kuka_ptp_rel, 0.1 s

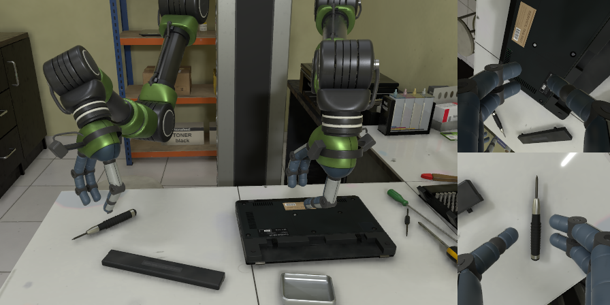R joints 19 38 91 34 -104 127, 665 -371 68, 6 -9 -99, -67 -74 2, 34, tips 0 -26 145, 12 25 146, -12 25 147. L joints -16 64 46 -3 -99 -143, 710 -1 101, -42 -24 -87, 83 28 -48, 28, tips 0 24 145, 12 -22 147, -12 -22 147. Torso joints 393. Camera 1342 -178 455, -91 6 -40, 7 100 1

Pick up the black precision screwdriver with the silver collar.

R: PTP_REL {A1 0.13, A2 -0.21, A3 0.35, A4 0.11, A5 0.04, A6 1.31}
R: GRIP(34.5)
L: GRIP(29.1)
